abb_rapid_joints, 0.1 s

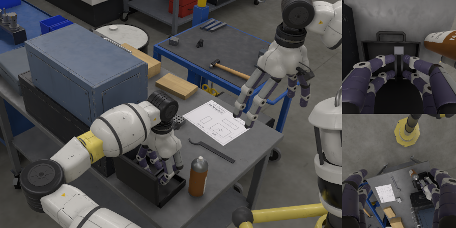R joints 137 11 -94 79 -45 103 140, 536 0 485, 0 0 -100, -37 93 0, 202, tips 29 -117 235, 29 116 235, -29 116 235, -29 -116 235. L joints 99 49 -90 107 -82 95 -80, 656 340 84, 0 0 -100, -75 -67 0, 24, tips 29 24 233, 29 -25 233, -29 -25 233, -29 25 233. Torso joints 622. Camera -424 526 1269, 76 -15 -63, -16 -99 5
T_ROB_R: MoveAbsJ [136.9,11.5,-93.9,79.1,-45.3,103.3,140.0], vmax, fine, tool0;
T_ROB_R: g_MoveTo 201.7;
T_ROB_R: Set_thumb [29.5,-116.6,234.6];
T_ROB_R: Set_index [29.5,116.4,234.7];
T_ROB_R: Set_middle [-29.5,116.4,234.7];
T_ROB_R: Set_ring [-29.5,-116.4,234.7];
T_ROB_L: MoveAbsJ [99.3,49.1,-90.3,106.7,-82.1,94.8,-80.4], vmax, fine, tool0;
T_ROB_L: g_MoveTo 23.8;
T_ROB_L: Set_thumb [29.4,24.0,233.2];
T_ROB_L: Set_index [29.5,-25.4,233.2];
T_ROB_L: Set_middle [-29.5,-24.7,233.3];
T_ROB_L: Set_ring [-29.5,24.7,233.2];
Set_torso [621.5];

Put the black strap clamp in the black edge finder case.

T_ROB_R: MoveAbsJ [136.9,11.5,-93.9,79.2,-45.3,103.3,140.1], vmax, fine, tool0;
T_ROB_R: Set_index [29.5,116.3,234.7];
T_ROB_R: Set_middle [-29.5,116.3,234.7];
T_ROB_R: Set_ring [-29.5,-116.3,234.7];
T_ROB_L: MoveAbsJ [99.1,49.2,-90.3,106.9,-82.4,94.6,-80.6], vmax, fine, tool0;
T_ROB_L: g_MoveTo 8.9;
T_ROB_L: Set_thumb [29.4,8.2,227.0];
T_ROB_L: Set_index [29.5,-2.6,224.0];
T_ROB_L: Set_middle [-29.5,-1.9,224.3];
T_ROB_L: Set_ring [-29.5,2.0,224.2];
